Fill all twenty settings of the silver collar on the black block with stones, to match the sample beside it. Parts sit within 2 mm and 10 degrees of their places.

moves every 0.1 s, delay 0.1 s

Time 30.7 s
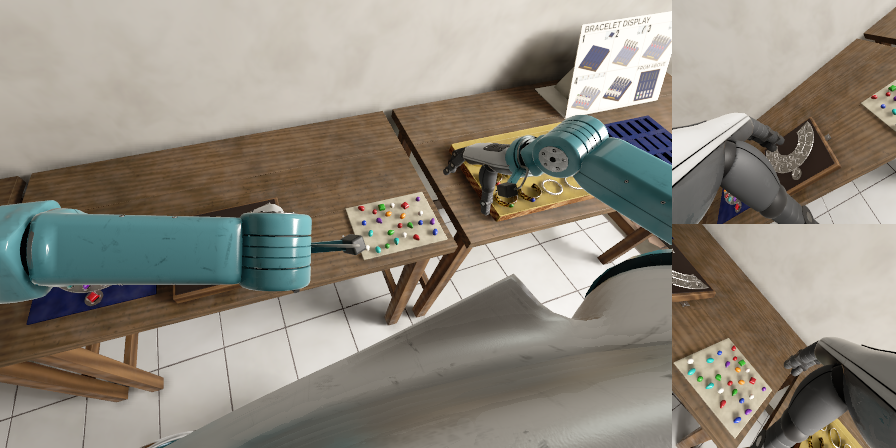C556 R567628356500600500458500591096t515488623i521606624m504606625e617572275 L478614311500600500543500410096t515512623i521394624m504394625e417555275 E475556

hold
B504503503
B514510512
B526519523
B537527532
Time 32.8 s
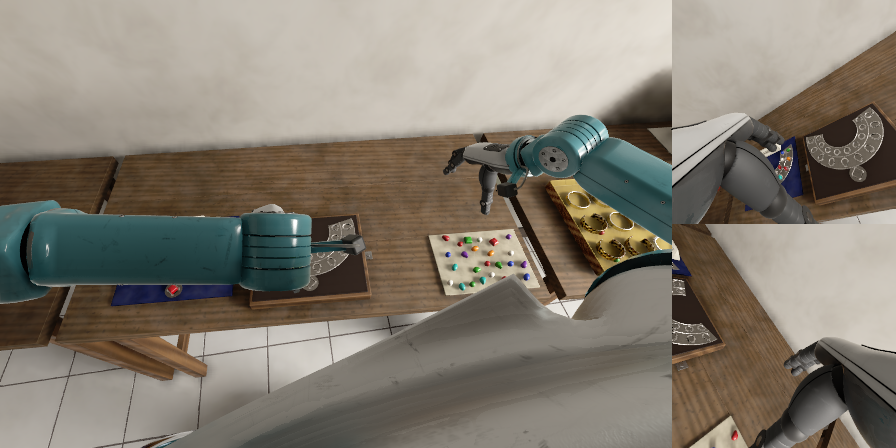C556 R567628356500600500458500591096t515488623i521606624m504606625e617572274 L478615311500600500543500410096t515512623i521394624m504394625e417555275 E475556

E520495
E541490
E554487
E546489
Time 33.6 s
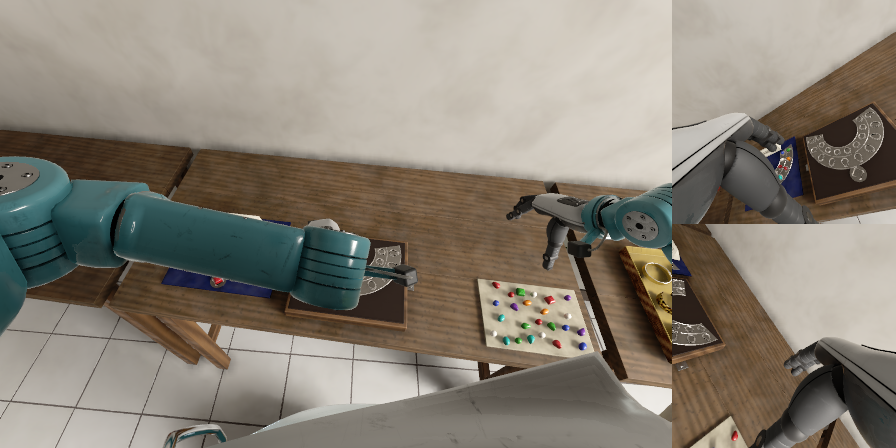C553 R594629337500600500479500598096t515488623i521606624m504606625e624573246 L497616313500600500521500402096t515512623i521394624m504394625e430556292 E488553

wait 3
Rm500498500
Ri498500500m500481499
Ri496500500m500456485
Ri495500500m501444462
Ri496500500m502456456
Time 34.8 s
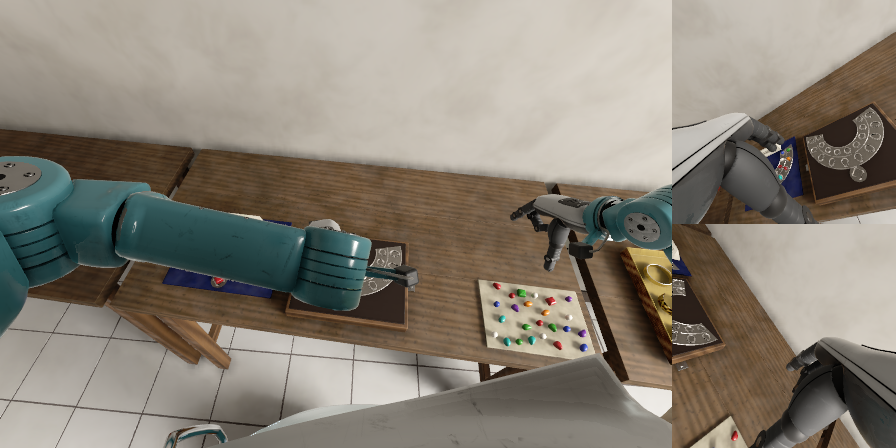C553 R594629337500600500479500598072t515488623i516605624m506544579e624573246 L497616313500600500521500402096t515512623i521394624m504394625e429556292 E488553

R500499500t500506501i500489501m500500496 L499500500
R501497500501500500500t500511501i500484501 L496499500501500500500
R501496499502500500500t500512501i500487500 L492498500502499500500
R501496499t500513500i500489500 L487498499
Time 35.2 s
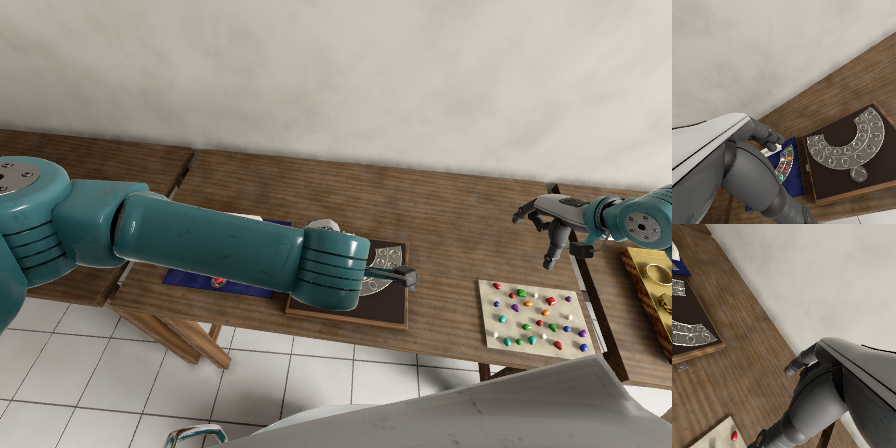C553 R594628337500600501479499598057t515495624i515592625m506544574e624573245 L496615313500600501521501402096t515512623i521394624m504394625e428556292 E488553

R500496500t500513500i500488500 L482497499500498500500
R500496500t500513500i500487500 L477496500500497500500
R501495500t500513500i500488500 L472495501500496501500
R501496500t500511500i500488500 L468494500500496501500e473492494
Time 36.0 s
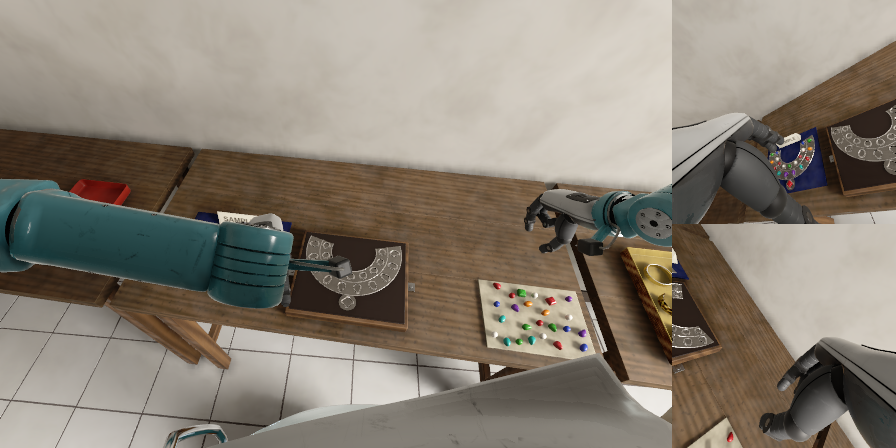C553 R595624336500600502479498598018t515522624i515567625m506544574e625572244 L472611313500600502530502405096t515512623i521394624m504394625e405551285 E488553

R500496500t501511497i502484496m500500498 L454491499500495500500e461488477
R501496500t500503500i500499500m500500501 L453491499499495501500e460487474
R501496499t500502501m500500501 L452491499499495501500e462486471
R501496499t499499501m500500501 L451491500500494500500e464488467
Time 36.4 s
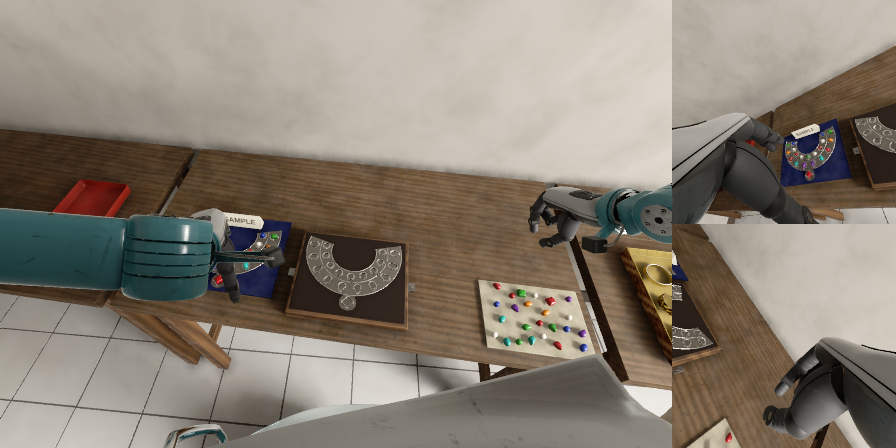C553 R595623336500600502479498598007t516529623i516559624m506544574e625572244 L453607312499600501536502407096t515512623i521394624m504394625e389546275 E488553

R501495500t500507498i500493498m500500499 L451491499500494500500e466488464
R501496500t501517495i502482494m500500497 L453491499500495500500e470488463
R501496500t500500501i500502501m500499500 L455492499500495500500
R501496500i499509502m500500501 L457492500500495501500
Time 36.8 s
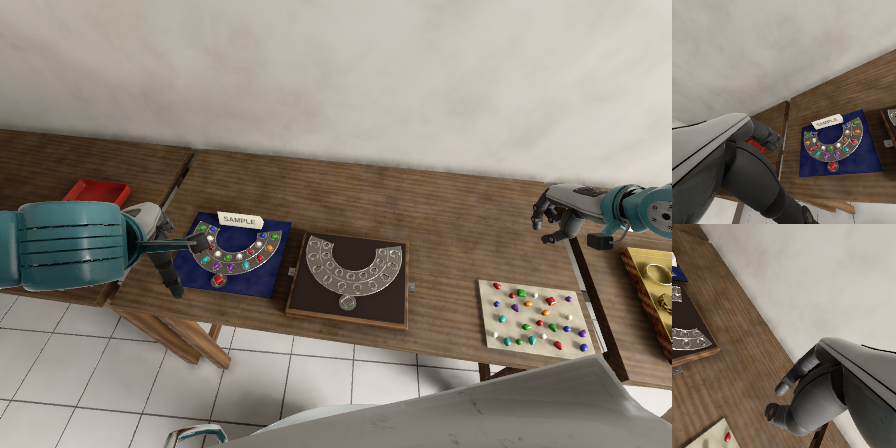C553 R595621336500600502479498598000t516538621i517552622m506544573e626571244 L433604312500600502544501410096t515512623i521394624m504394625e376542259 E488553

R501495500 L460493500500495501500
R501495500i499505501 L463493500500496500500
R501496500t500498500 L467494499500496500500
R500496499 L471494499500497500500
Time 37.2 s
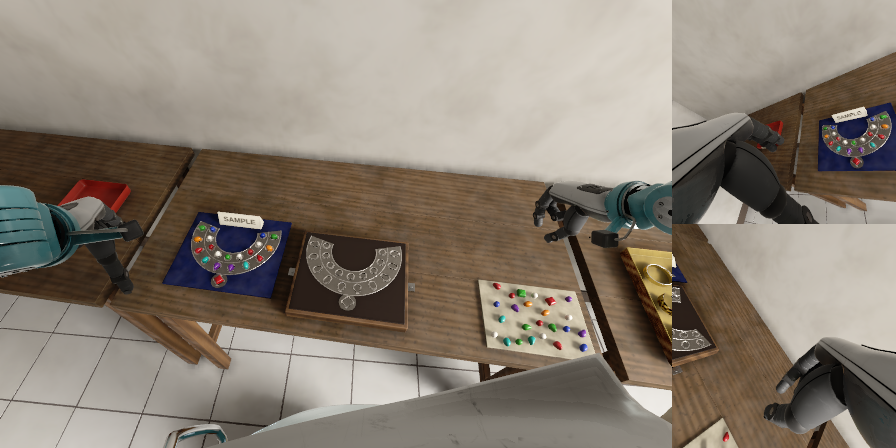C553 R596619336500600502479498598009t515530625i515564625m506544574e626570244 L416601312499600501549502413096t515512623i521394624m504394625e369540246 E488553

R501496499 L476495500500498500500
R501496500 L481496500500498500500
R501496500 L486498500500498501500
R501496500 L491499500
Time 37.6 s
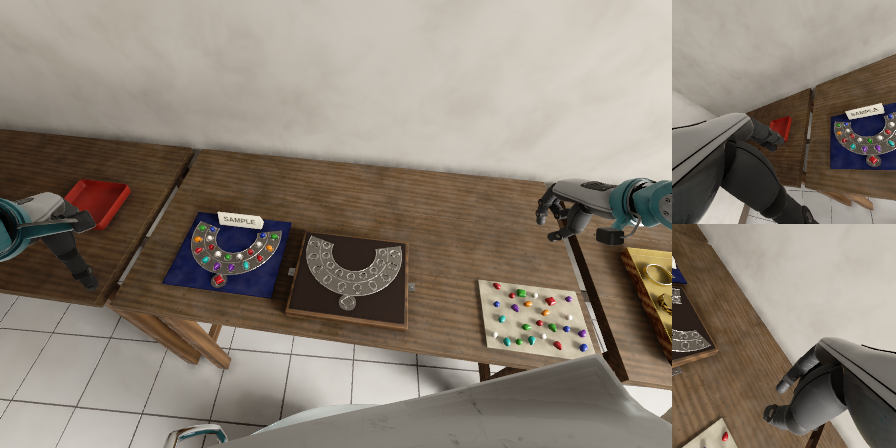C553 R596617336500600502479498598010t515529624i515565626m506544574e626570244 L407599312500600501552501415096t515512623i521394624m504394625e367539239 E488553

R501497500 L495499500
hold
hold
hold
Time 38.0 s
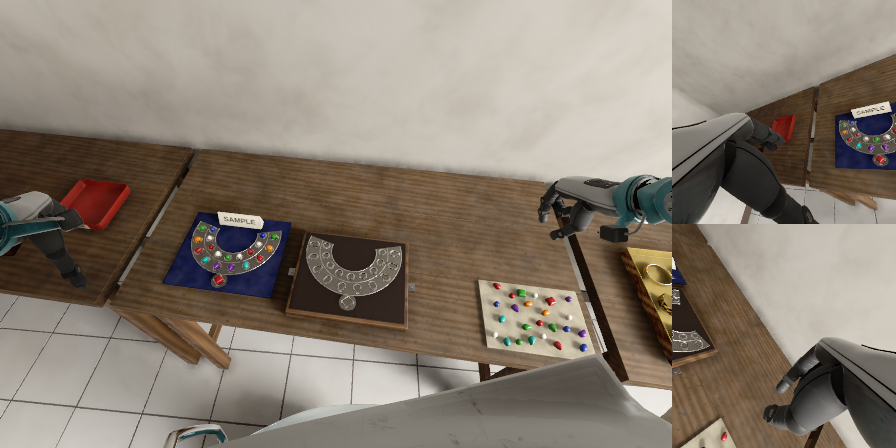C553 R596616336500600502479498598010t515529624i515565626m506544574e626569244 L405598312499600501553502415096t515512623i521394624m504394625e367539238 E488553

R504499501500501500500
R517494505502503498500e497507498
R538487508504507496500e491517494 Le500497501
R560481506505512495500e484527492
R575483495503516496500e478534492
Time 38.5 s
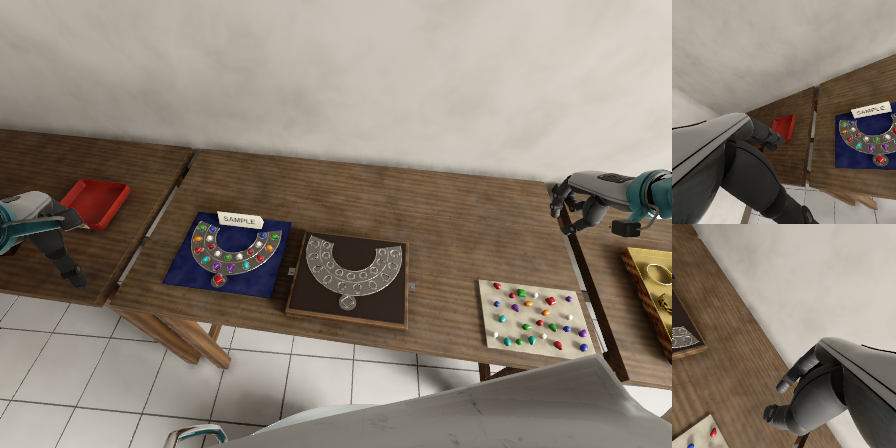C553 R607612338504600505486495599010t515529624i515565626m506544574e623576241 L405598312499600501553502415096t515512623i521394624m504394625e367538238 E488553

R577493480500517498500e474537494
R566505468498515502500e471536497
R549514464497512505500e472531499
R530516469496508505500e478522500
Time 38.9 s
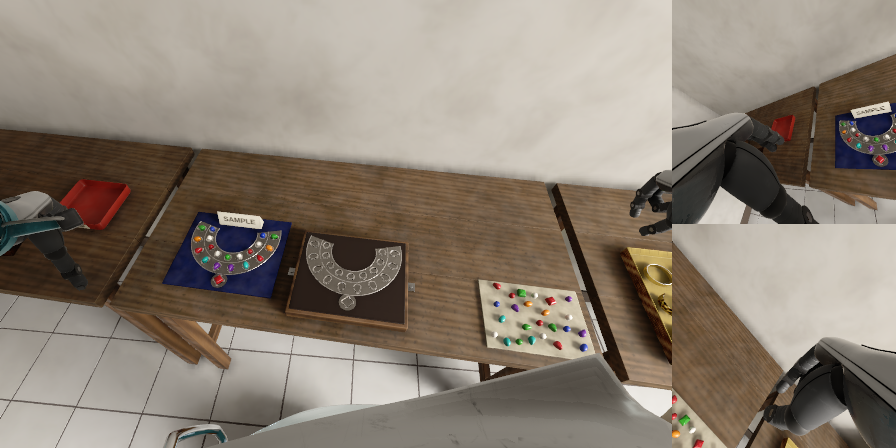C553 R636611329504600505508495600010t515529624i515565626m506544574e611590240 L405598312499600501553502415096t515512623i521394624m504394625e367538238 E488553

R514511481497505503500e488512501
R505505493
hold
hold
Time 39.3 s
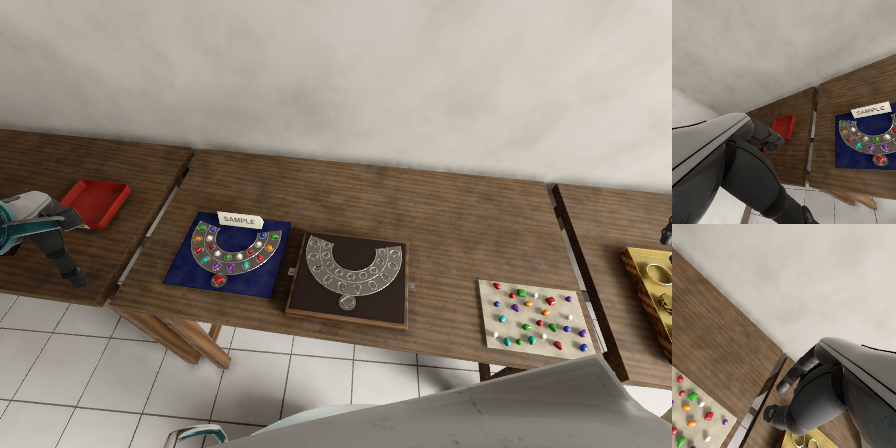C553 R642615322500600502514498599010t515529624i515565626m506544574e608593240 L405598312499600501553502415096t515512623i521394624m504394625e367538238 E488553

hold
R500502500 L500503500
R500506500e501505499 L500507500e500514499
R500513500e502511499 L500513500e500525498
R499518500e502517499 L500518500e500531498
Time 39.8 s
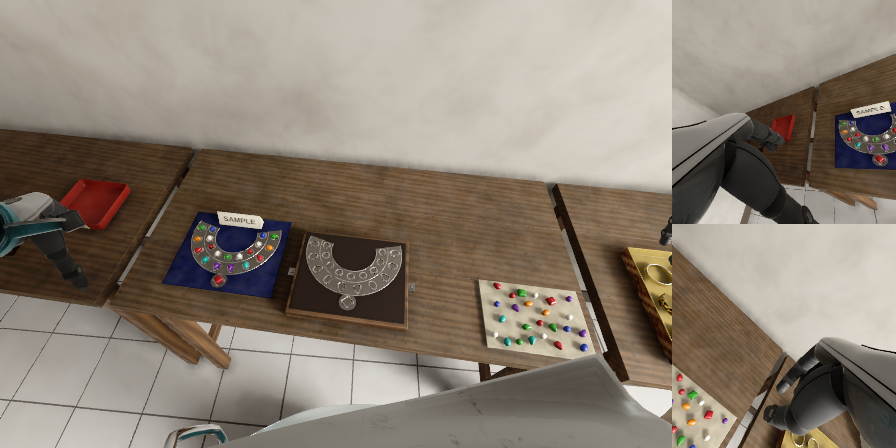C553 R642615322500600502514498599010t515529624i515565626m506544574e608594239 L405599311499600501553502415096t515512623i521394624m504394625e367542238 E488553

R500522501e501519498 L500522500e500532499
R500527500e500521498 L500527500e500533499
R500526500e500521498 L500527500e500532499
R500523500e500521499 L499524500e500529500
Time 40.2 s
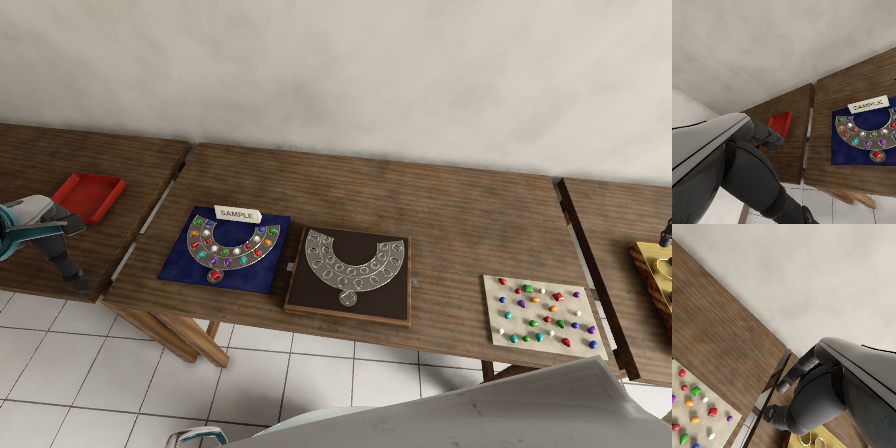C553 R642617322500600502514498599010t515529624i515565626m506544574e609594238 L405600311499600501553502415096t515512623i521394624m504394625e367547237 E488553

R500521500e501520500 L500521500e500527500
R500522500e500520500 L500521500e500527500
R500521500e500520500 L500521500e500526500
R500521500e501520500 L500521500e500526500
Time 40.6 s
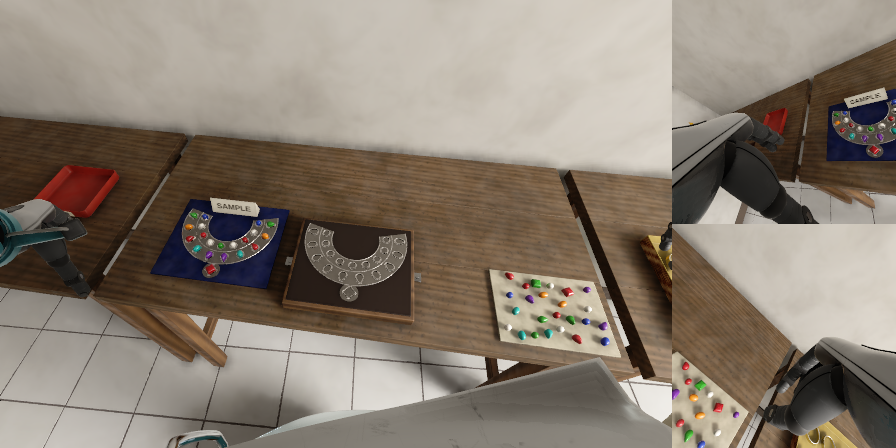C553 R642617321500600501514499599010t515529624i515565626m506544574e609593236 L405600310499600501553502415096t515512623i521394624m504394625e367549236 E488553

R500521500e501520500 L500522500e500527501
R500520500e501520500 L500521500e500526501
R500521500e501520500 L500521501e500526501
R500521500e500521500 L500521500e500526501
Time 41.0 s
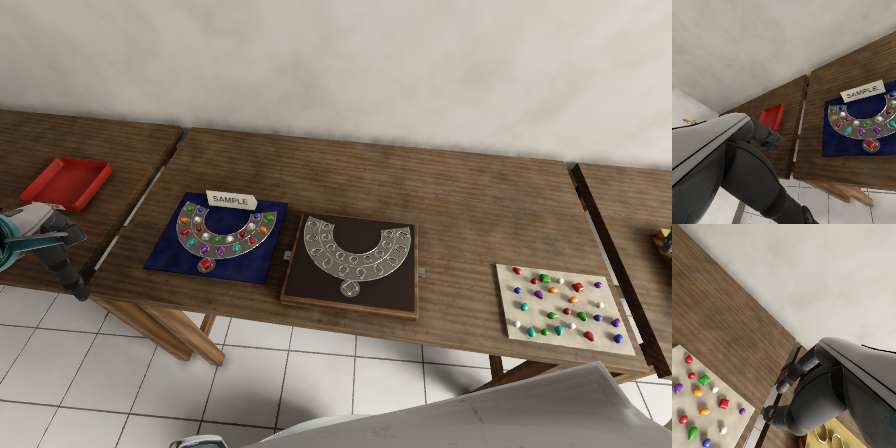C553 R642616319500600502514498599010t515529624i515565626m506544574e610593235 L406600308499600501553502415096t515512623i521394624m504394625e367551234 E488553

R500523500e500521501 L500522500e500527501
R500522500e500521500 L500522500e500527501
R500522500e500520500 L500522500e500528501
R500520500e500520500 L500521500e500526501
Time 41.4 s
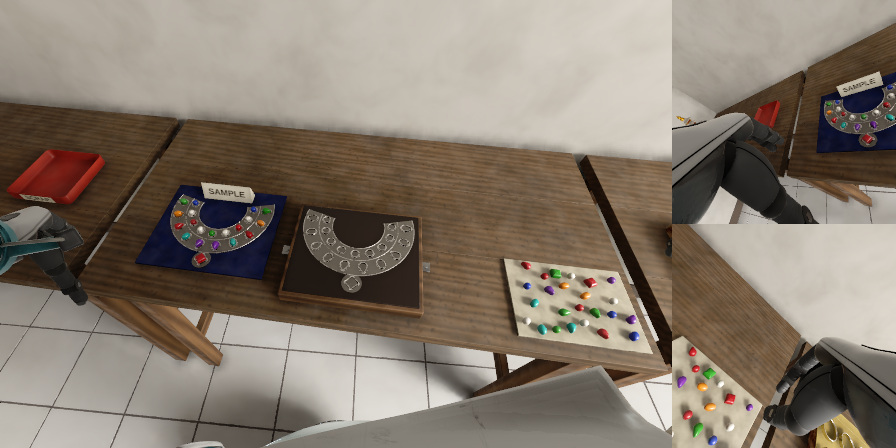C553 R643616317500600502514498599010t515529624i515565626m506544574e610592233 L406600306499600501553502415096t515512623i521394624m504394625e367553232 E488553

R500521500e500520500 L500521500e500527501
R500520500e501519500 L500520500e500528501
R500517500e502518500 L500516500e500527501
R500510500e502513500 L500510500e500521501
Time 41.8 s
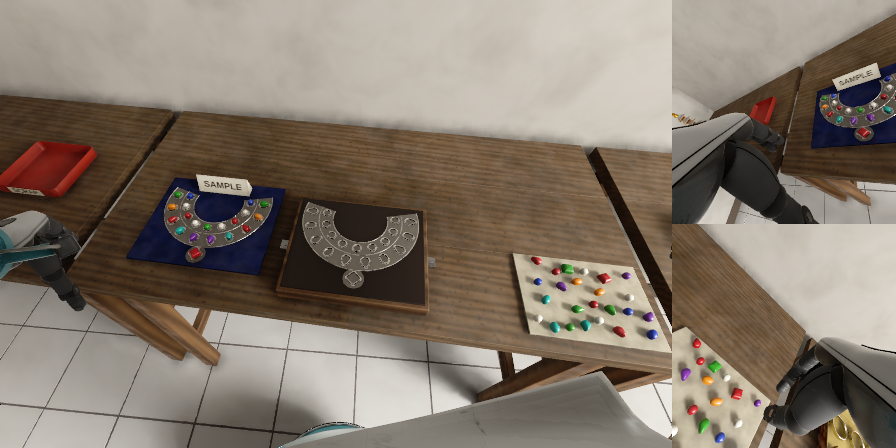C553 R643616315500600502514498599010t515529624i515565626m506544574e611591230 L407600304499600501553502415096t515512623i521394624m504394625e368555230 E488553

Le501513501
R500501500
hold
L500501500
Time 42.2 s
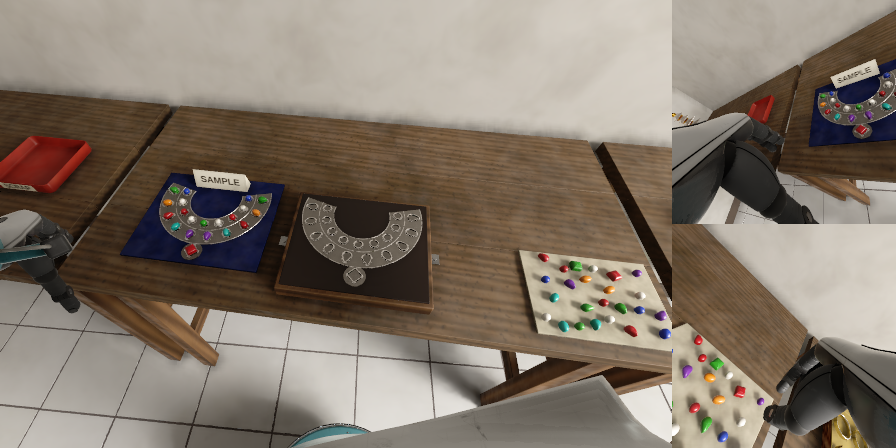C553 R644614314500600502514498599010t515529624i515565626m506544574e611589230 L407598303499600502553502415096t515512623i521394624m504394625e368555230 E488553

hold
hold
R495502499500497500500
R489504499500493500500
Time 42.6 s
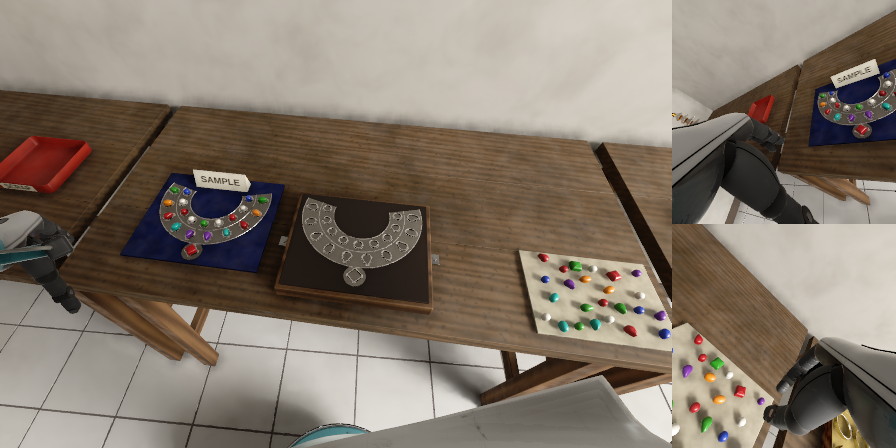C553 R643614314500600502514498599010t515529624i515565626m506544574e611589229 L407598303499600501553502415096t515512623i521394624m504394625e368555230 E488553

R482506500500488500500
R478507500500485500500
R476509499500483500500
R475509499500483500500
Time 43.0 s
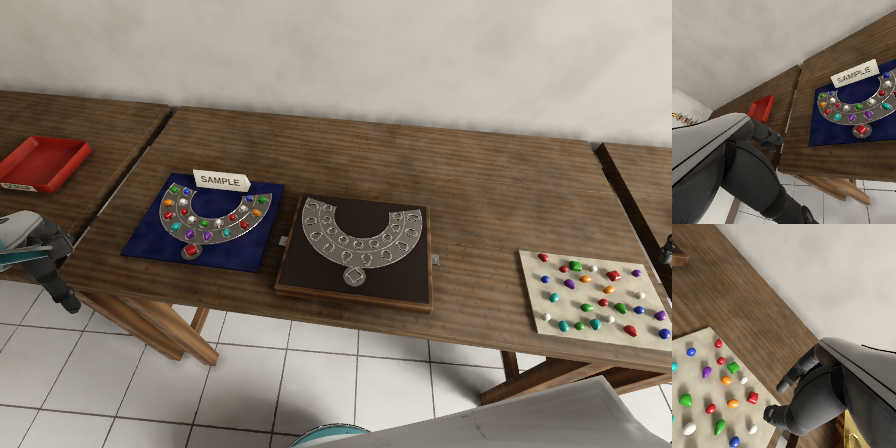C553 R636617314500600502496498600010t515529624i515565626m506544574e610590228 L407598303499600501553502415096t515512623i521394624m504394625e368555230 E488553

R475509500500482500500
R476508500499482501500
R476508500499482501500
R476508499500482500500
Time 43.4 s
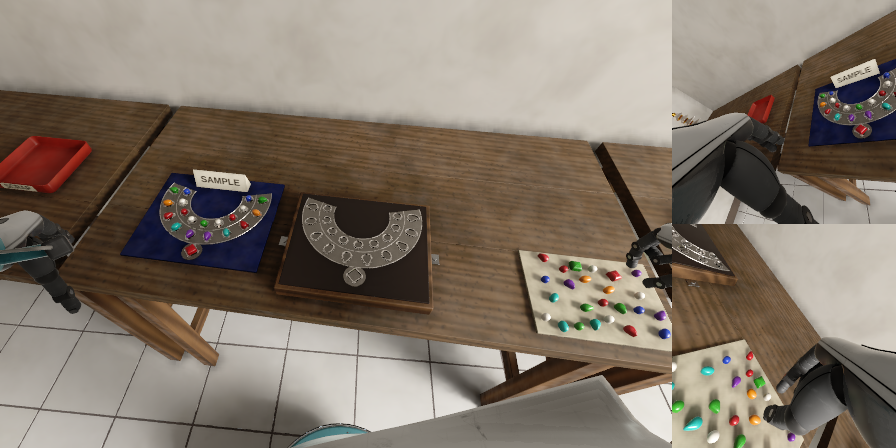C553 R625620314500600501471499596010t515529624i515565626m506544574e610590227 L407598303499600501553502415096t515512623i521394624m504394625e368555230 E488553

R475509499500482500500
R475509500500482501500
R476509500500482501500
R476510500500482500500
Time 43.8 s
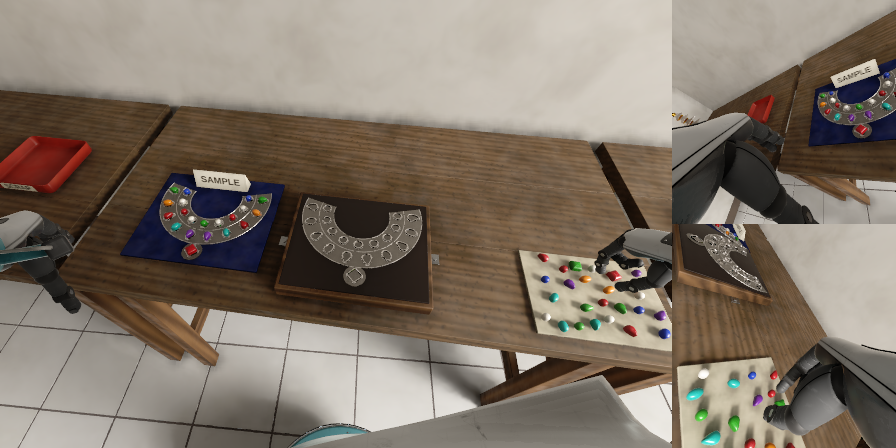C553 R615624314499600501447499585010t515529624i515565626m506544574e611590228 L407598303499600501553502415096t515512623i521394624m504394625e368555230 E488553

R477511500500483500500
R479512500500484500500
R485512499500487500500
R491511500500491500500
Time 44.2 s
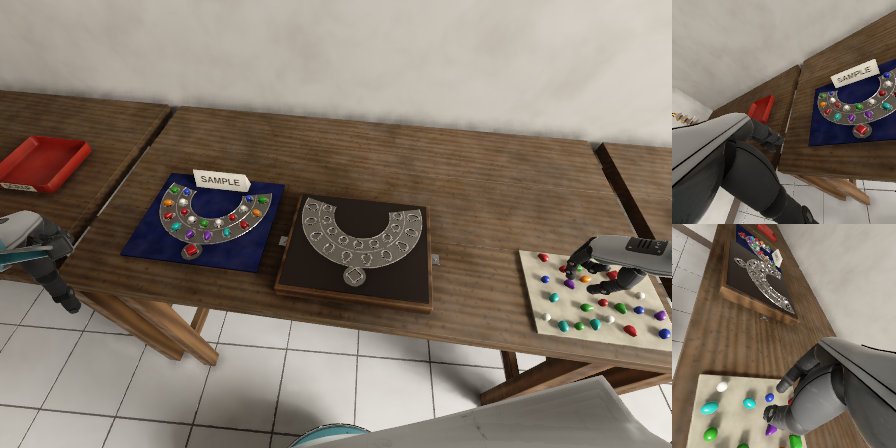C553 R606629313499600501428499569010t515529624i515565626m506544574e611590231 L407598303499600501553502415096t515512623i521394624m504394625e368555230 E488553

R496506500500495501500
hold
hold
hold
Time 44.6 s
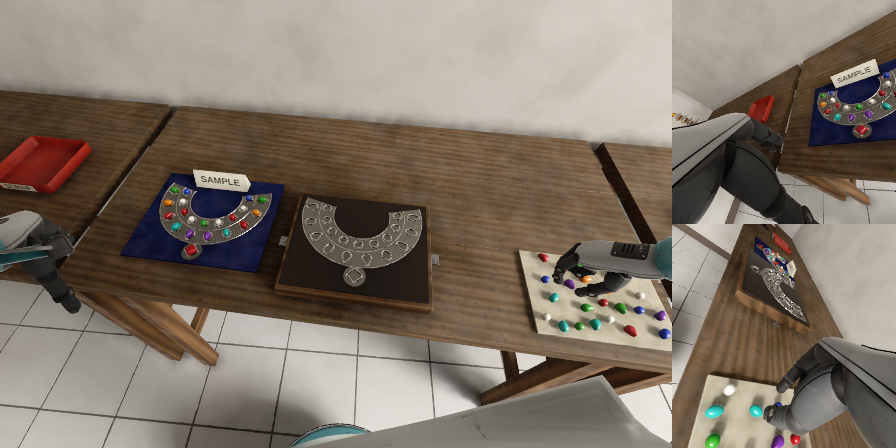C553 R604631313499600501424498565010t515529624i515565626m506544574e611590231 L407598303499600501553502415096t515512623i521394624m504394625e368555230 E488553

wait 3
R500509501
R501517502
R501519502500501500500
R500516501
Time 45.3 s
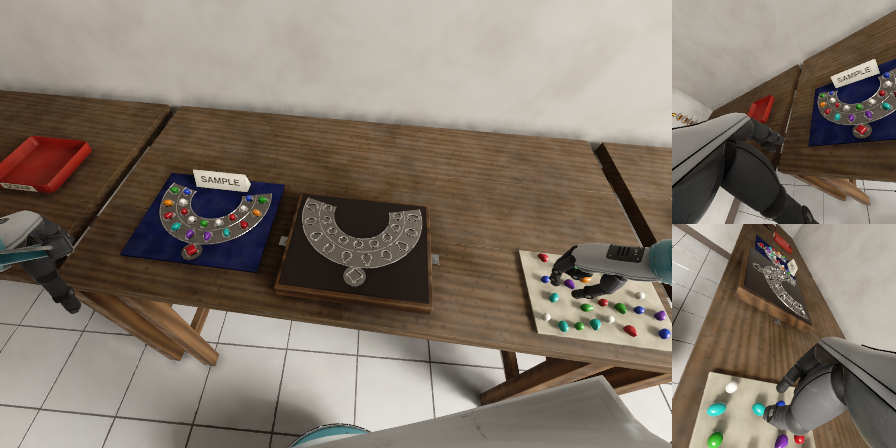C553 R604635314499600501424498565010t515529624i515565626m506544574e610591232 L407598303499600501553502415096t515512623i521394624m504394625e368555230 E488553

R500512500
R500507500
R500504500
hold
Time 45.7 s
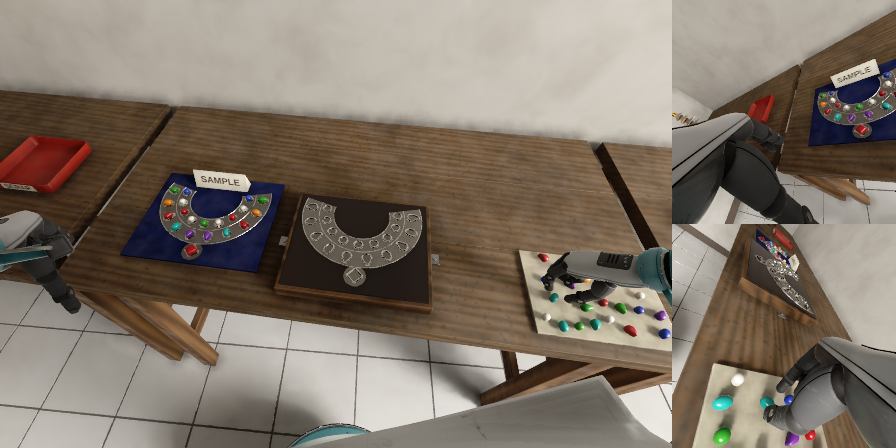C553 R604640314499600501424498565010t515529624i515565626m506544574e609592232 L407598303499600501553502415096t515512623i521394624m504394625e368555230 E488553

hold
hold
R500501500
R500502500
R500504500
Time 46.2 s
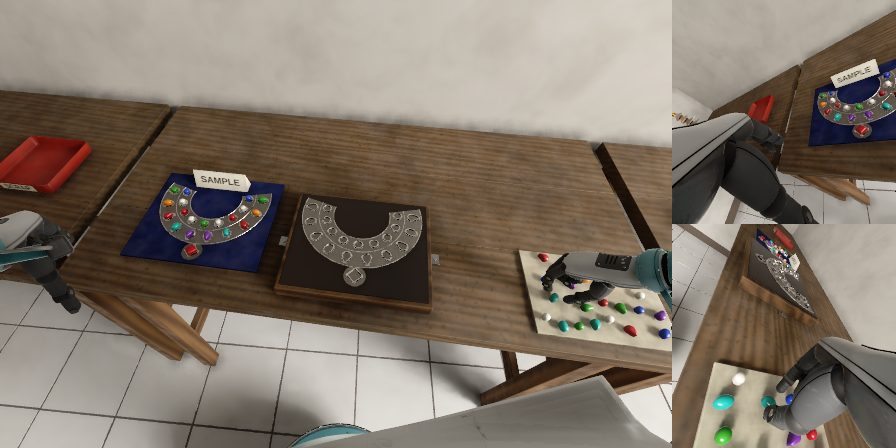C553 R604640314499600501424498565010t515529624i515565626m506544574e609592232 L407598303499600501553502415096t515512623i521394624m504394625e368555230 E488553

R500505500
R500505500
R500504500
R500505500
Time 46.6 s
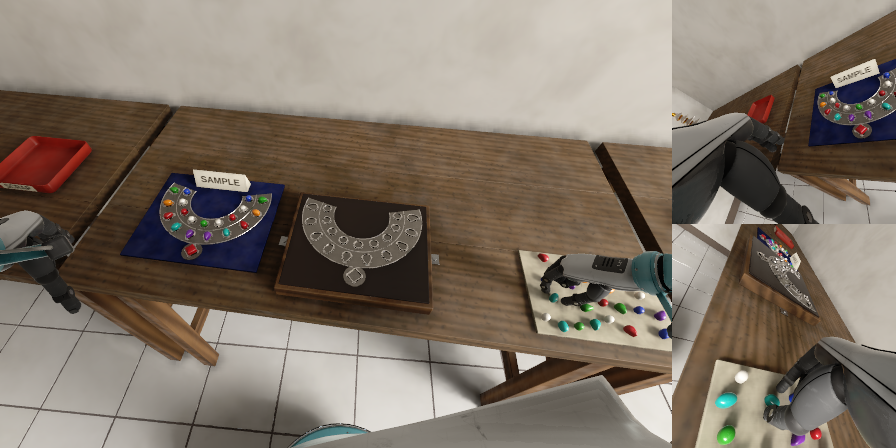C553 R604642314499600501424498565010t515529624i515565626m506544574e608593232 L407598303499600501553502415096t515512623i521394624m504394625e368555230 E488553

R500505500
R500505500
R500500500
hold
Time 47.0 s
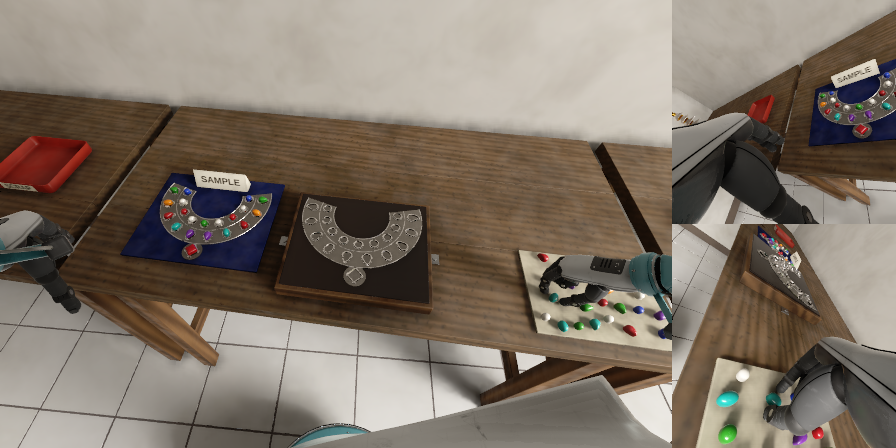C553 R604643314499600501424499565010t515529624i515565626m506544574e608593233 L407598303499600502553502415096t515512623i521394624m504394625e368555230 E488553

hold
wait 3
Rt500505500i501495500
R500501499
R500502499t500505500i500494500
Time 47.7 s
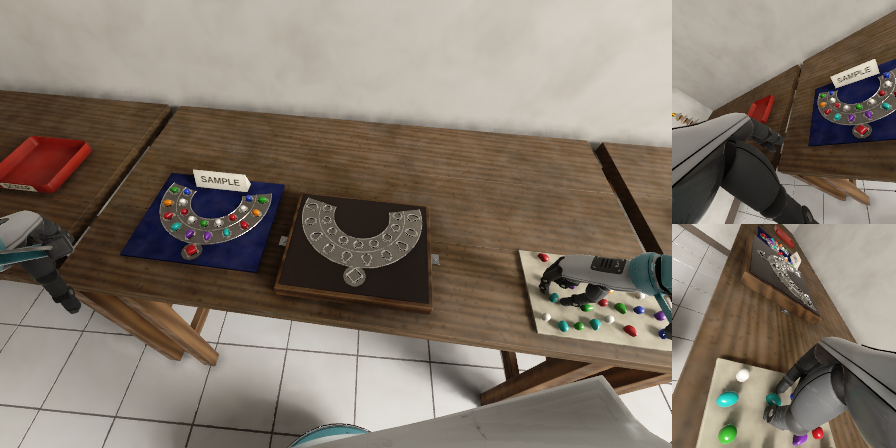C553 R604643314499600501424498565008t515530625i516563626m506544574e608593232 L407598303499600501553502415096t515512623i521394624m504394625e368555230 E488553

R500503500t500505500i500494500
Rt500506500i500495500
Ri501495500
R500502500t500503499i500497499m500500499
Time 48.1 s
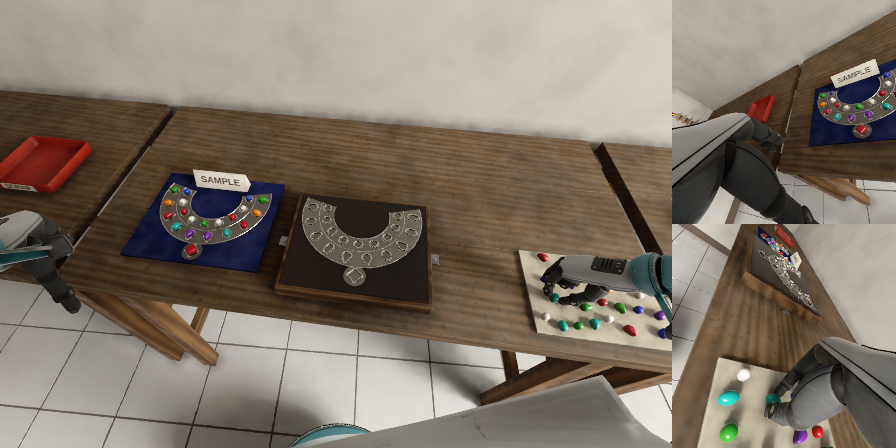C553 R605643314499600501424499565003t515532625i516558626m506544574e608593232 L407598303499600502553502415096t515512623i521394624m504394625e368555230 E488553

R500500500m500500498
R500497500501500500500
R500494500
R499490500
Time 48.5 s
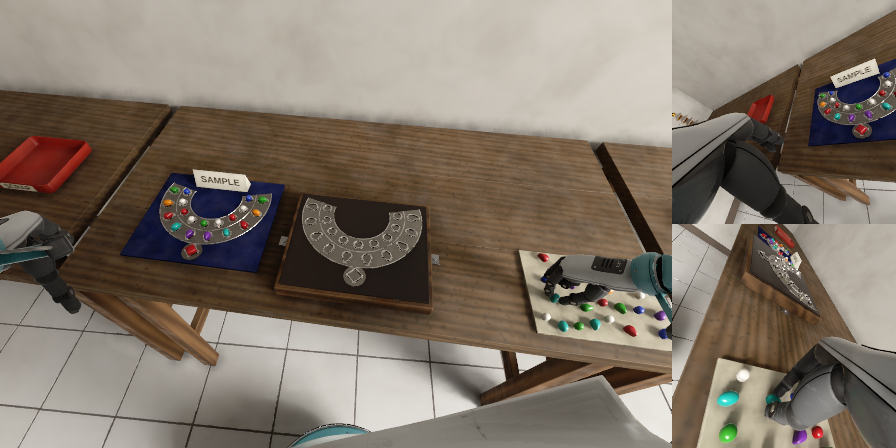C553 R604642314499600501424498565003t515532625i516557626m506544573e608592232 L407598303499600501553502415096t515512623i521394624m504394625e368555229 E488553

R498486501
R495487502
R490491502
R477493505
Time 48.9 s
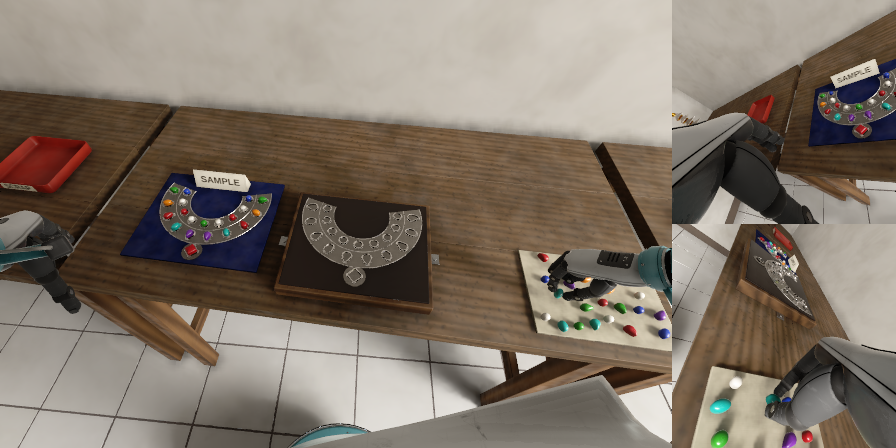C553 R603637314499600502424498565003t515532625i516557626m506544573e609592231 L407598303499600501553502415096t515512623i521394624m504394625e368555230 E488553

R463493508
R453491510
R449489511500501500500
R447487512
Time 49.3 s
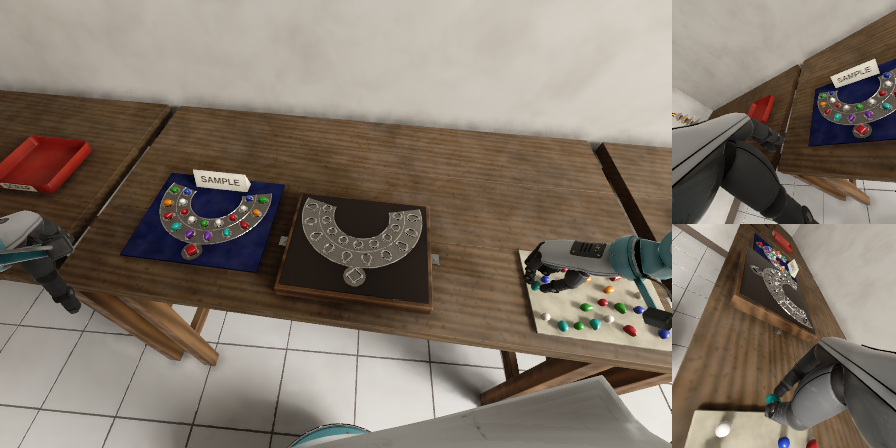C553 R587634318499600501424499565003t515532625i516557626m506544573e607594234 L407598303499600501553502415096t515512623i521394624m504394625e368555230 E488553

R447487511e487512519
R447488511e484514522
R447489512e482513524
R447493512e479513525
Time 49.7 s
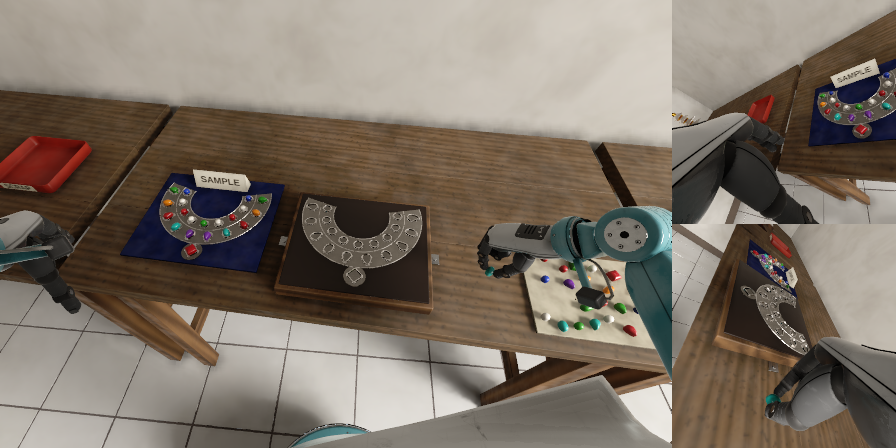C553 R565628323500600501425499566003t515532625i516557626m506544573e601599243 L407598303499600501553502415096t515512623i521394624m504394625e368555230 E488553

R447497511500500501500
R447499511
R447499512
R447500511
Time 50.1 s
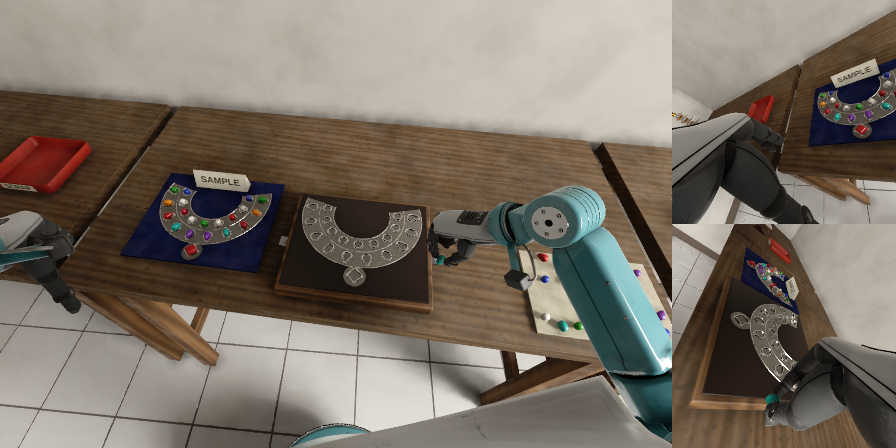C553 R543627328499600501425499566003t515532625i516557626m506544573e589605254 L407598303499600501553502415096t515512623i521394624m504394625e368555230 E488553

R447500511e462510522
R447500511500501500500
R447500512
R447500512
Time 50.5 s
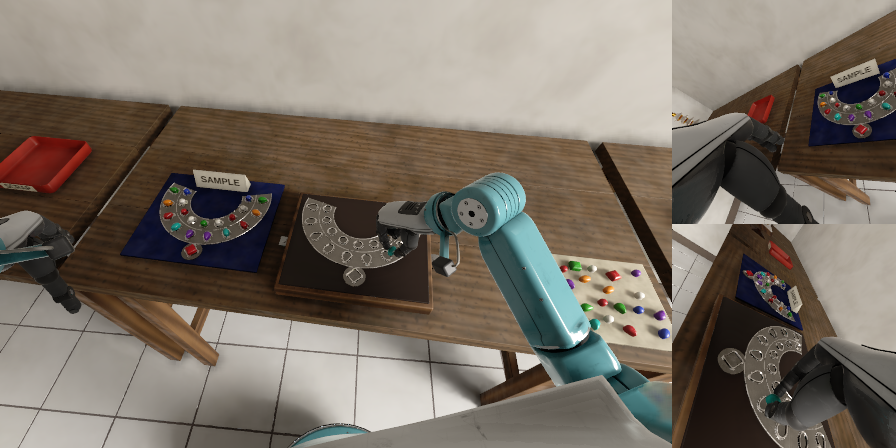C553 R520627332500600501426499567003t515532625i516557626m506544573e573608264 L407598303499600501553502415096t515512623i521394624m504394625e368555230 E488553

R449501511501500501500e474497524
R456502509e488493525
R467505507e492493520
R479507504e494495511
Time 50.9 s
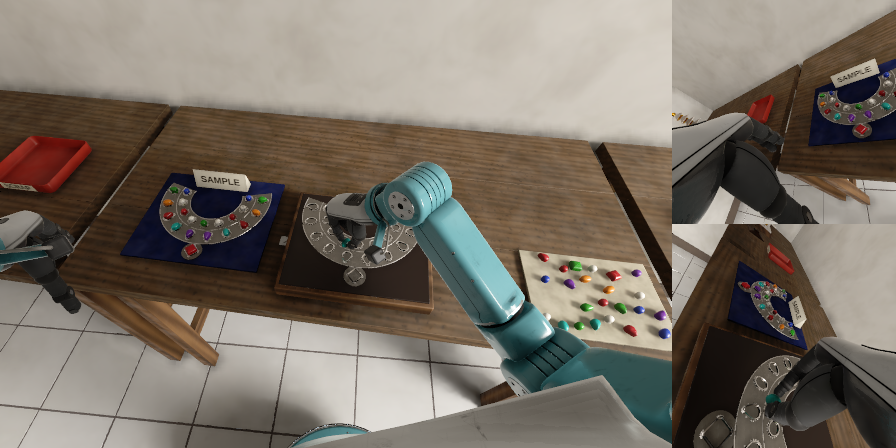C553 R501628337500600501426499567003t515532625i516557626m506544573e565605274 L407598303499600501553502415096t515512623i521394624m504394625e368555230 E488553

R488508502e498497505
R495506501e501499502
hold
hold
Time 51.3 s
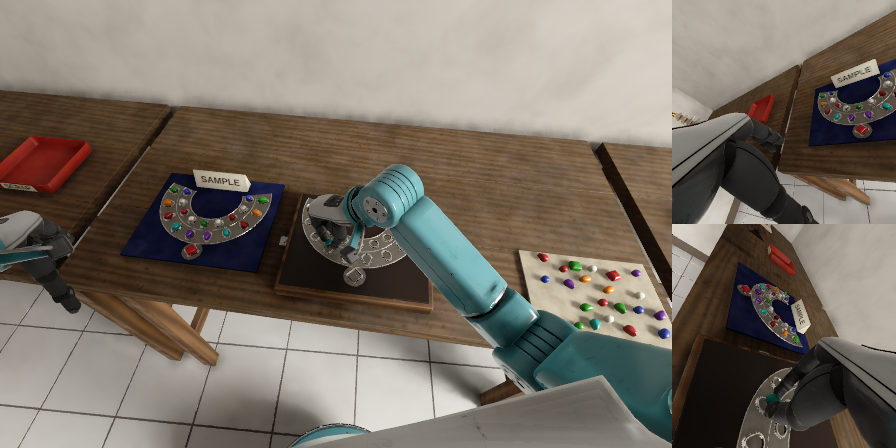C553 R496631338499600501426498567003t515532625i516557626m506544573e565605275 L407598303499600501553502415096t515512623i521394624m504394625e368555230 E488553

hold
hold
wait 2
R500504500
R500507500500499500500
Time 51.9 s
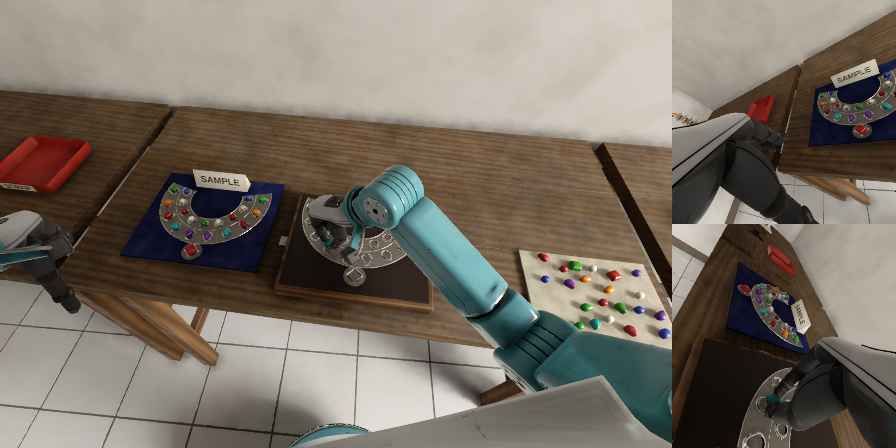C553 R496631338499600501426498567003t515532625i516557626m506544573e565605275 L407598303499600501553502415096t515512623i521394624m504394625e368555230 E488553

R500509501500498500500
R500508501500498500500
R500506500
R500504500
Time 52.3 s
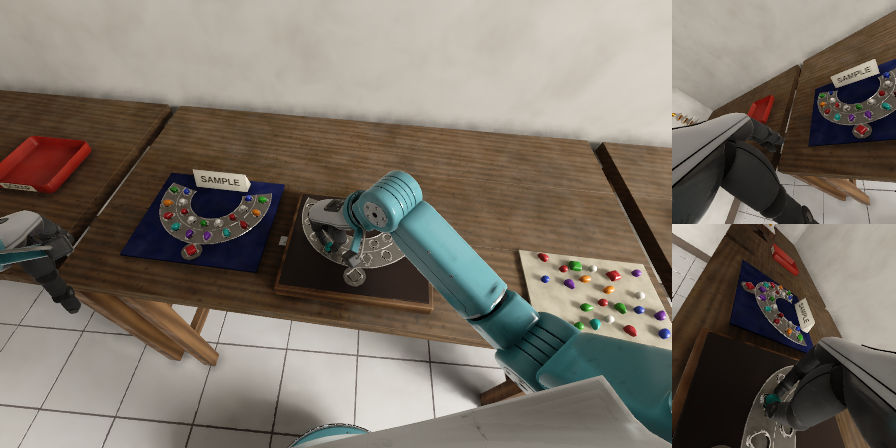C553 R496634338499600501424498565003t515532625i516557626m506544573e565605275 L407598303499600501553502415096t515512623i521394624m504394625e368555230 E488553

R500504500
R500503500
hold
hold
Rt501502500i500499500
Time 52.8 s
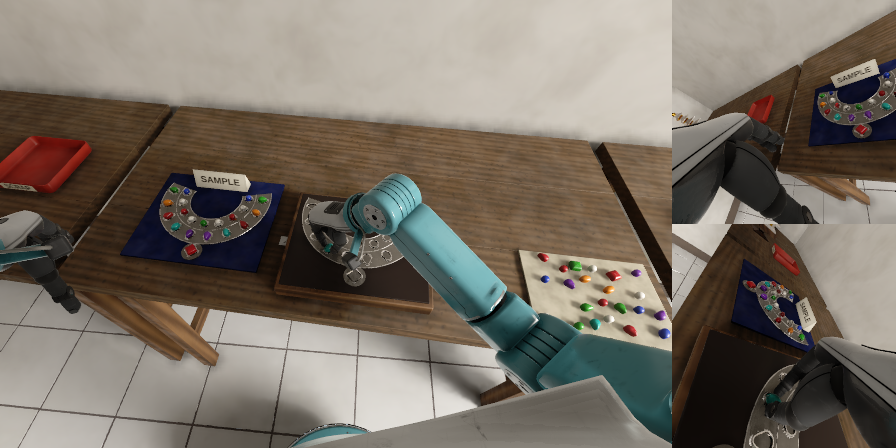C553 R496635338499600501424498565003t515532625i516557626m506544573e565605274 L407598303499600501553502415096t515512623i521394624m504394625e368555230 E488553

R500500500t501500500i500499500
Rt500499500i500501500
R500499500t500498500i500502500
R500496500t500497500i500503500
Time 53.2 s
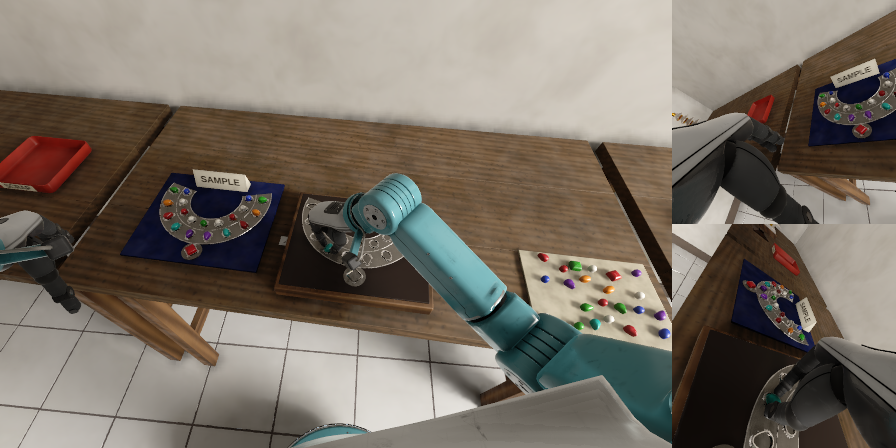C553 R496635338499600501424498565005t515531625i516558626m506544573e565605274 L407598303499600501553502415096t515512623i521394624m504394625e368555230 E488553

R501491500t500497500i500503500
R505485500500501500500t500496500i499506500m500500501
R512481499500503500500t500499499i499505499
R527479498500504500500
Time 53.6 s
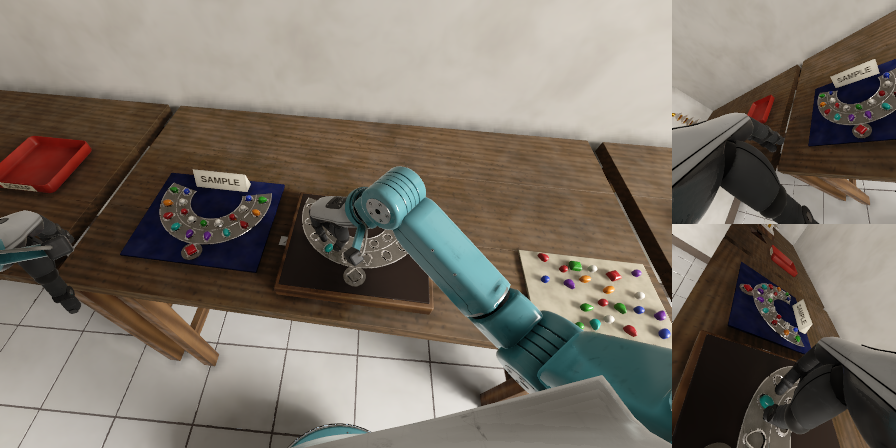C553 R498629338499600502425498567011t515528625i515563626m506544573e567605275 L407598303499600501553502415096t515512623i521394624m504394625e368555230 E488553

R542479496500505500500m500500501
R552482496499506499500
R554487495499507499500
R555490495500506500500
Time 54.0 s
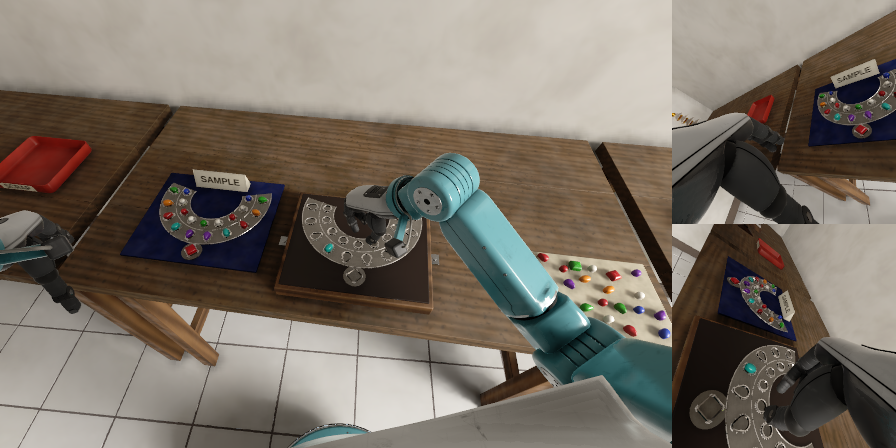C553 R518622336499600501431498573011t515529624i515565625m506544574e580603271 L407598303499600501553502415096t515512623i521394624m504394625e368555229 E488553

R556491495500506500500
R556492496500506500500
R556493496499506500500e532490477
R556495495499507499500
